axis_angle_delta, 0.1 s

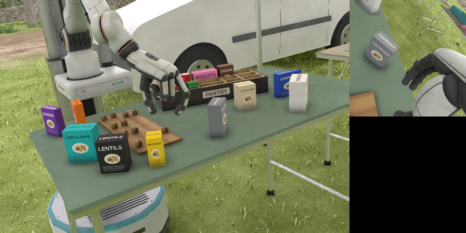R 759 46 139, 0 0 -100, 68 73 -1, 58, tips 21 27 177, 33 107 178, 9 107 178, -14 57 94, -31 55 84. Base. Camera 1697 -414 491, -83 43 -34, 50 86 -12

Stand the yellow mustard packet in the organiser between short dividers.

position: 2.9 -4.0 -0.4; rotation: 0.02 -0.05 1.00 7.5; gripper: 5.9; thumb: 0.0 0.0 0.0; index: 0.0 -0.1 0.0; middle: 0.0 -0.1 0.0; ring: 0.0 0.0 0.0; little: 0.1 0.0 0.0
base: 0.0 0.0 0.0
